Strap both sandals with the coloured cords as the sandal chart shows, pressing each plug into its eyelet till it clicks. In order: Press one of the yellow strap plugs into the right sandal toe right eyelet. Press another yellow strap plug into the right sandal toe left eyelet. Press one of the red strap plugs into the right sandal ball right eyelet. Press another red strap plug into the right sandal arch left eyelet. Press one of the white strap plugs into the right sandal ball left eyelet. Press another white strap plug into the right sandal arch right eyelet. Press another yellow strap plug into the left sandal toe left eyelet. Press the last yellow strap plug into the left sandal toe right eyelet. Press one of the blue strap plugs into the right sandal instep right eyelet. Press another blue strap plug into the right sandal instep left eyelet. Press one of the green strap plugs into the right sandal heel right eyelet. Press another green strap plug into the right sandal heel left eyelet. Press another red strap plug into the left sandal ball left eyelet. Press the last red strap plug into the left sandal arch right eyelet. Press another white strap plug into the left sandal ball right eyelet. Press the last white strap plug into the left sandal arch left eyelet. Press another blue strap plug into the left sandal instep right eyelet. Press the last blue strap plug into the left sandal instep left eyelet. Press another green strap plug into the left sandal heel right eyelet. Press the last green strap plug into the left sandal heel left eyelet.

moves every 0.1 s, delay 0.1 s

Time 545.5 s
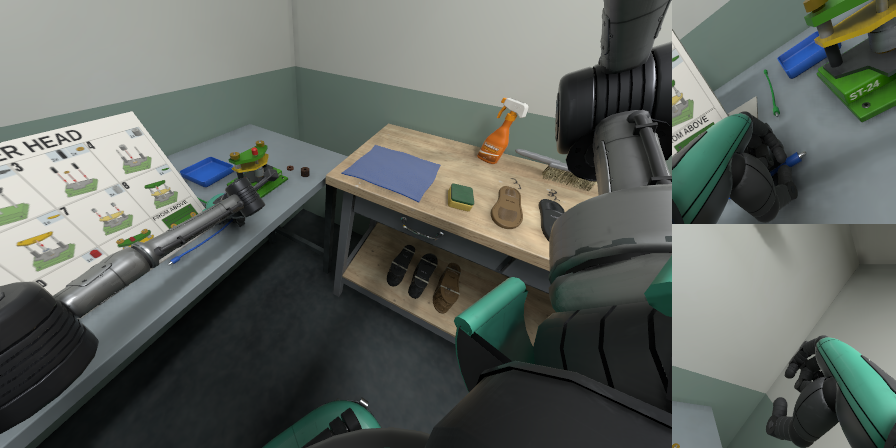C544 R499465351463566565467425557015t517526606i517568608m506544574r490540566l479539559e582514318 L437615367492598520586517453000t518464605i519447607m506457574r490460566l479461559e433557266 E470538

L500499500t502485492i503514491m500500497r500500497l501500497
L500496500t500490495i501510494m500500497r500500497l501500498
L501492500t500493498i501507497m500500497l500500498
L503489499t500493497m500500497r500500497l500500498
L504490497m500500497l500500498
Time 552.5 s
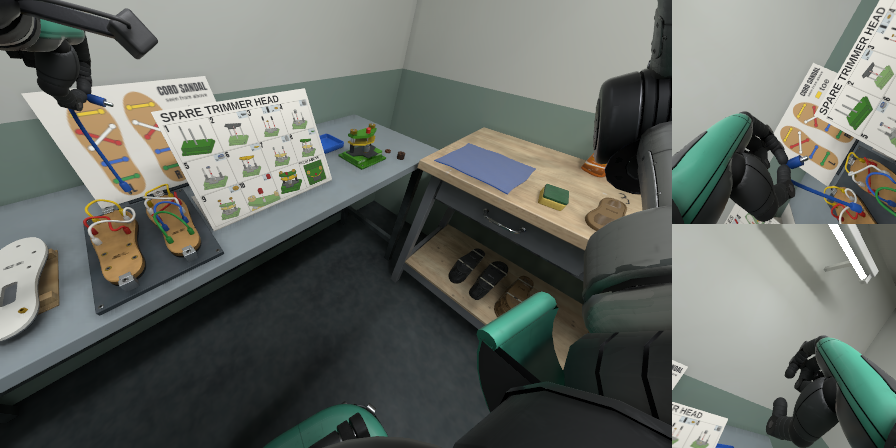C544 R514465350471566569474425561015t517526606i517568608m506544574r490540566l479539559e592514308 L422527341457586529519540410000t516463607i519448609m507455563r490456555l478458551e391522246 E477538

E639488
E644488
E634489
E610490
E574493
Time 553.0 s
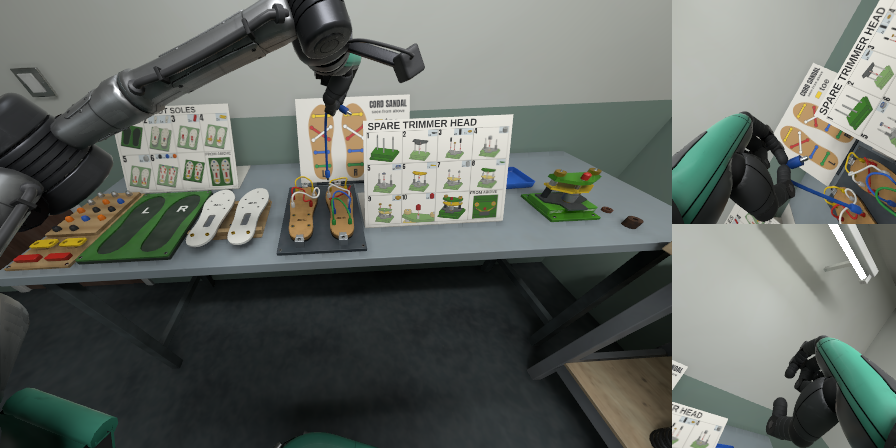C541 R588466314522566572519425563015t517526606i517568608m506544574r490540566l479539559e622516231 L511528365485586549457540419000t516463607i519448609m507455563r490456555l478458551e427523312 E516534

hold
hold
hold
hold
hold
hold
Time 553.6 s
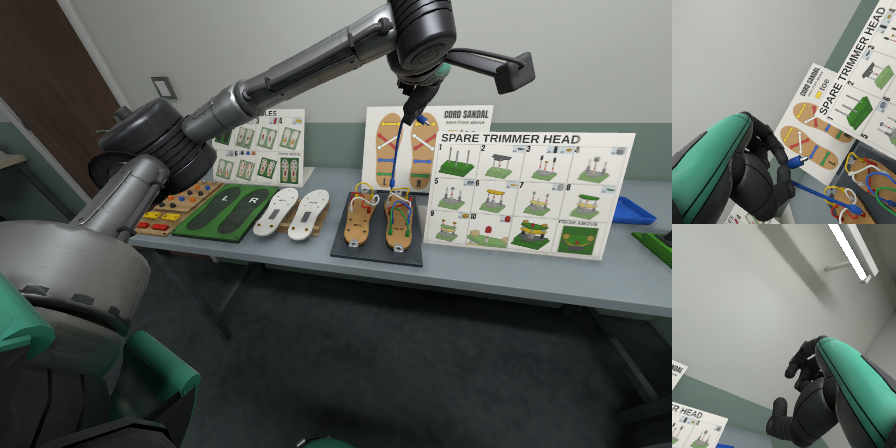C539 R603467295535566566530425558015t517526606i517568608m506544574r490540566l479539559e620516208 L538529360495586551442540428000t516463607i519448609m507455563r490456555l478458551e444524324 E528533

L499500500
L496504500502503502500
L491509501504507505500
L486514502507510507500
L483517503508512509500
L482518503508513510500
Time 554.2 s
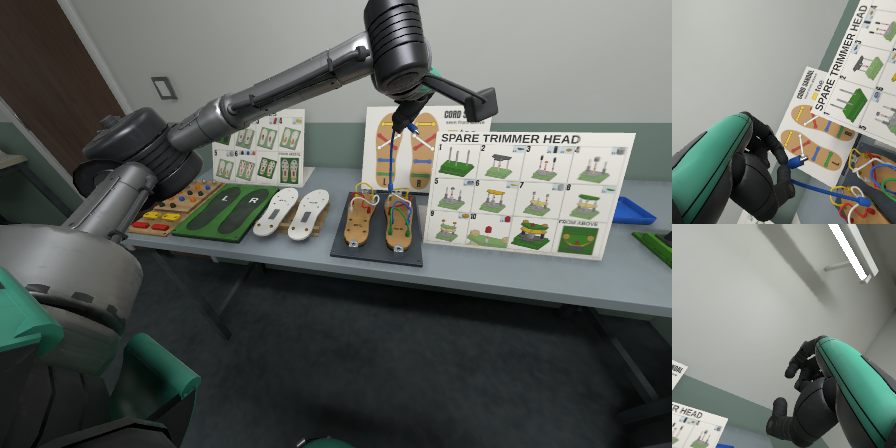C539 R603467295535566567531425558015t517526606i517568608m506544574r490540566l479539559e620516208 L533533361495581558432540438000t516463607i519448609m507455563r490456555l478458551e439526324 E528533

L482518503508514510500
L482519503509513510500
L482519503509513509500t502489494i502510493
L482519502508513509500t502490495i502509494
L482519503508514510500
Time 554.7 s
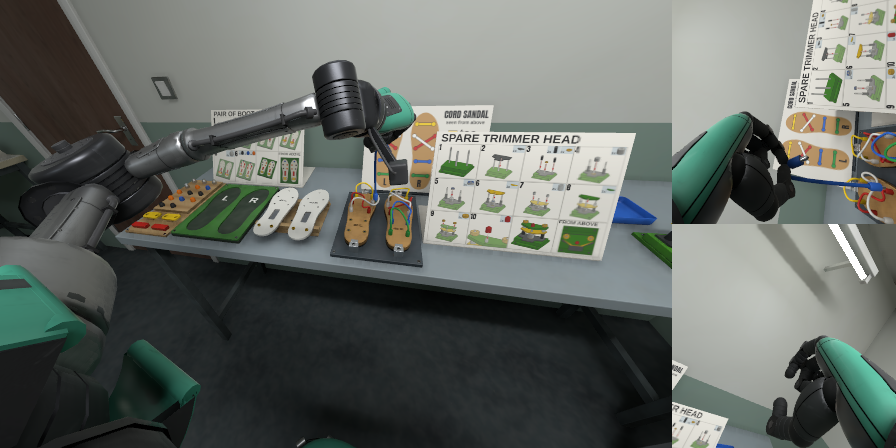C539 R603467295535566567530425559015t517526606i517568608m506544574r490540566l479539559e620516208 L524542364497570571414534463000t516463607i519448609m507455563r490456555l478458551e422531319 E528533

L482522503508514510500
L483526503508513509500
L487534502506509506500
L492538501503505504500
L497536501501502502500
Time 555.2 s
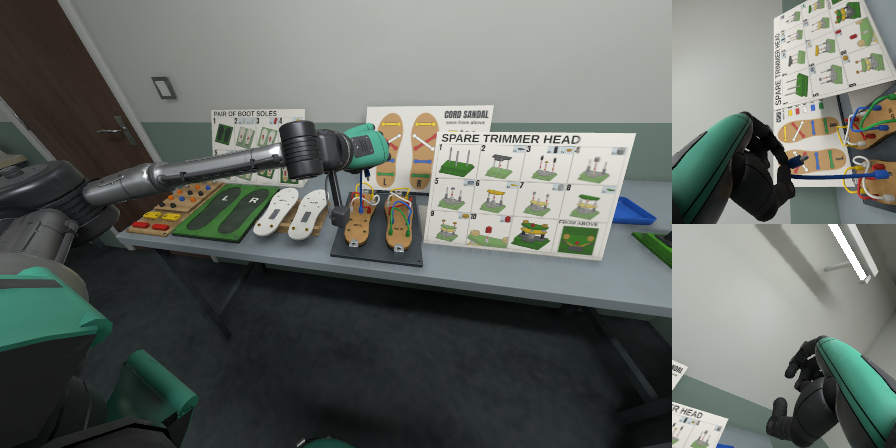C539 R603466295535566567530425558015t517526606i517568608m506544574r490540566l479539559e620516208 L517556365503560580404524485000t516463607i519448609m507455563r490456555l478458551e409536312 E528533

L500527500e499503499
L500515500e500500500
hold
hold
hold
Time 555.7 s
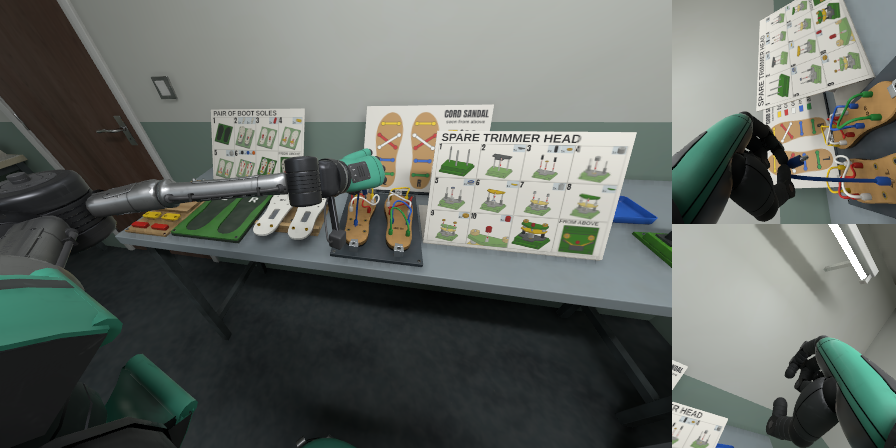C540 R603466295535566566531425559015t517526606i517568608m506544574r490540566l479539559e620516208 L516566365503560580404523487000t516463607i519448609m507455563r490456555l478458551e407538310 E528533

hold
hold
hold
hold
hold
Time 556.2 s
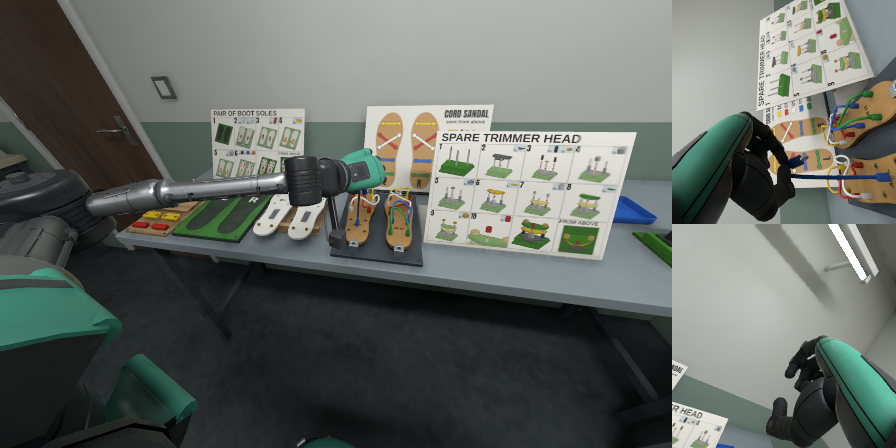C540 R603466295535566567530425558015t517526606i517568608m506544574r490540566l479539559e620516208 L516565365503560580404523486000t516463607i519448609m507455563r490456555l478458551e407538310 E528533

hold
hold
hold
hold
hold
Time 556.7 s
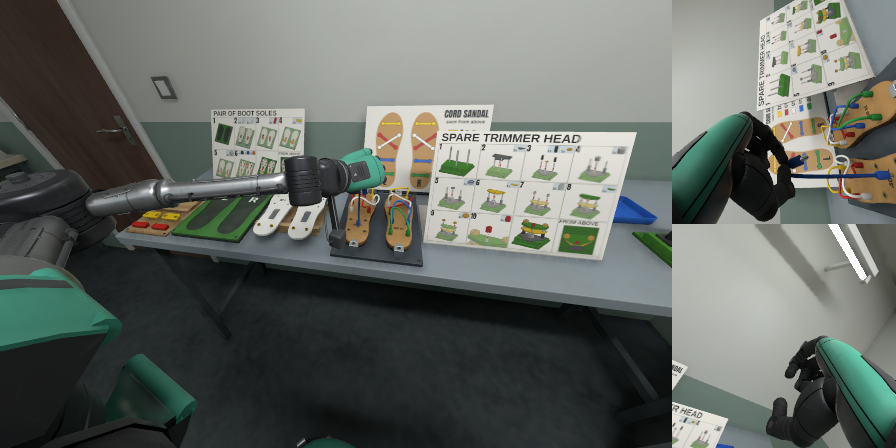C540 R603466295535566566530425558015t517526606i517568608m506544574r490540566l479539559e620516208 L516565365503560580404523486000t516463607i519448609m507455563r490456555l478458551e407538310 E528533

L498504496
L496509492
L494511489
L495511491
L500511502
L506512515
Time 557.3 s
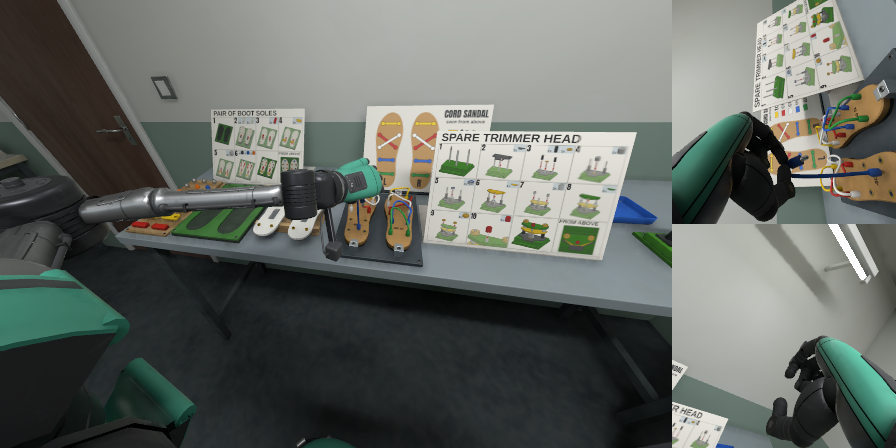C539 R603466295535566567530425558015t517526606i517568608m506544574r490540566l479539559e620516208 L514569362503560580404524486000t516463607i519448609m507455563r490456555l478458551e405539309 E528533

L510515526500502502500
L511519531500504504500
L509524531499506508500t502488493i502511492
L507527529499508510500t503486492i503513491
L506528528500507509500t503484491i503514490
